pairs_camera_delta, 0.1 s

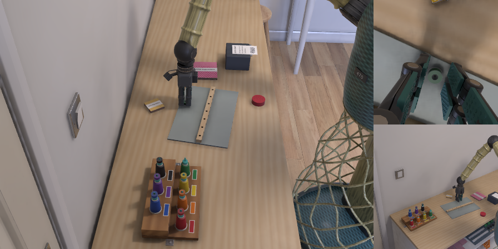R -7 -105 1696, -1 75 67, 6 -67 74, 28. Base. Camera 1080, 0 -75 -67

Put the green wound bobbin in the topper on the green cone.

position x=+1 y=+2 z=+1 rotation rx=-0.1 ry=-0.1 rz=+0.1 | base forward=+0 left=+0 turn_left=+0.0
